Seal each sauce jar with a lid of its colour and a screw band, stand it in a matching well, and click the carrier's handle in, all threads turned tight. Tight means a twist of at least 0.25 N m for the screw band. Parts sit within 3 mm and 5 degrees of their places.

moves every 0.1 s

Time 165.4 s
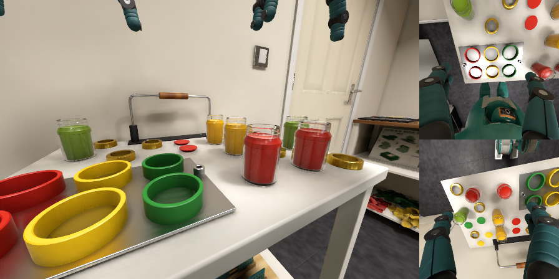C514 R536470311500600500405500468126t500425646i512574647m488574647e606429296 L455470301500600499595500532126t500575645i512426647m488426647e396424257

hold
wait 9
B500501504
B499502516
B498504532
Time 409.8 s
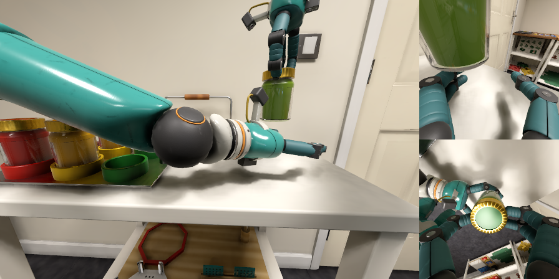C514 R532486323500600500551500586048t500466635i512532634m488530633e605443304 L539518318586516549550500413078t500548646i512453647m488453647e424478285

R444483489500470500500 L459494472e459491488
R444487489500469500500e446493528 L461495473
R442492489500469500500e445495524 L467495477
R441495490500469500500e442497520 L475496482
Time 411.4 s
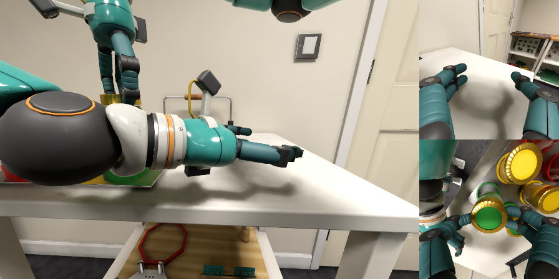C514 R465499312500600500434500575048t500466635i512532634m488530633e537450322 L522515305586516549550500413078t500548646i512453647m488453647e404474278

hold
hold
R498500497499500500500
R496502495498500499500
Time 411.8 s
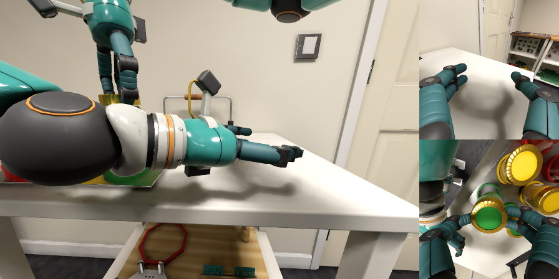C514 R465499311500600499434501575048t500466635i512532634m488530633e537451322 L522515305586516549550500413078t500548646i512453647m488453647e404474278

R496505495
R498508497
R500510498
R500511499
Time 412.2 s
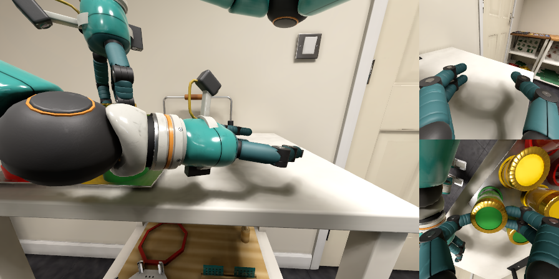C514 R464503309501600498434502575048t500466635i512532634m488530633e536453322 L522515305586516549550500413078t500548646i512453647m488453647e404474278

R500512500
R500512500t500530487i500475489m500478491
R500511500
R500508500
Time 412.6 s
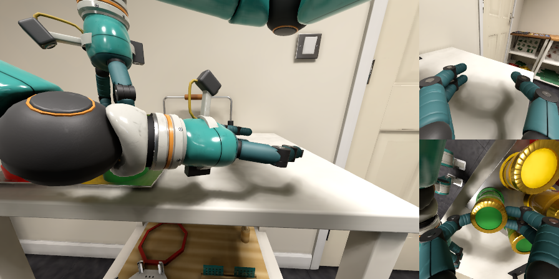C514 R464508310501600498434502575048t500466635i512532634m488530633e536456323 L522515305586516549550500413078t500548646i512453647m488453647e404474278

R500504500
hold
hold
R500501500t500516496i500487496m500488497
Rt500501500i500499500m500499500
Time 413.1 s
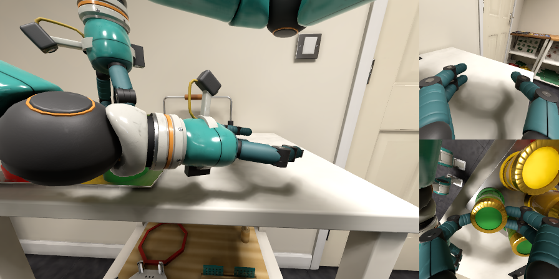C514 R464509310501600498434502575049t500465635i512532634m488530634e536456323 L522515305586516549550500413078t500548646i512453647m488453647e404474278

Rt500499501i500501502m500501502
Rt500497504i500502505m500502505
Rt500497505i500503506m500503506
Rt500495508i500505509m500506509
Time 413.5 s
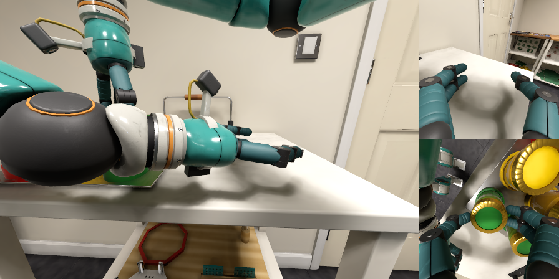C514 R464509310501600498434502575057t500462640i512536639m488534639e536456323 L522515305586516549550500413078t500548646i512453647m488453647e404474278

Rt500496505i500506507m500507507
Rt500497502i500504503m500505503
Rm500503500
Rt500500498
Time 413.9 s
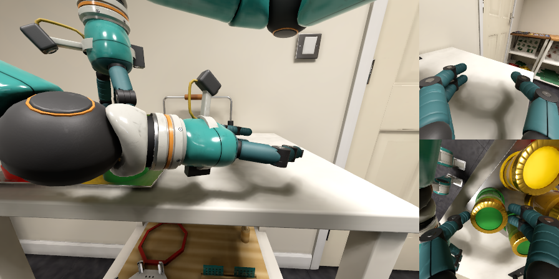C514 R464509310501600498434502575066t500458643i512541644m488540644e536456323 L522515305586516549550500413078t500548646i512453647m488453647e404474278

Rt500499499
Ri500501500
hold
hold
R500487500
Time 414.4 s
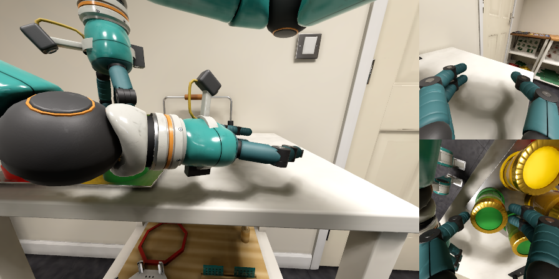C514 R464509310501600498434502575067t500457642i512541644m488541643e536456323 L522515305586516549550500413078t500548646i512453647m488453647e404474278

R501475502500498500500 L499499500
R504473511504490500500 L491489500
R508479523508480499500 L481478502
R512482537513469496500e510485499 L466472504
